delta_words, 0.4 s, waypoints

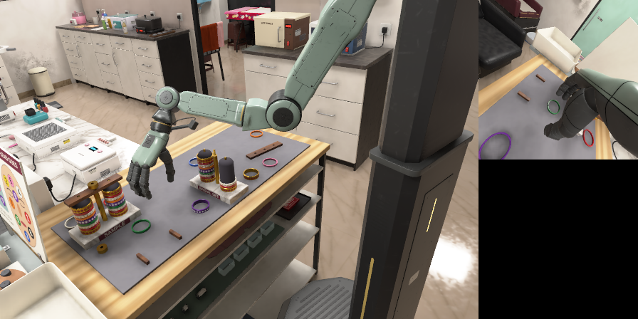R -289 584 854, 1 100 -1, -59 0 -81, 77, tips 19 8 149, 27 104 150, 5 104 150, -16 104 146. Base. Camera 723, -4 51 86, 100 7 0

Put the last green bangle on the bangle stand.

R left 64 down 76 near 36 ccw 1 tipleft 1 open 1t500500500i500500500r500500500 B500500500
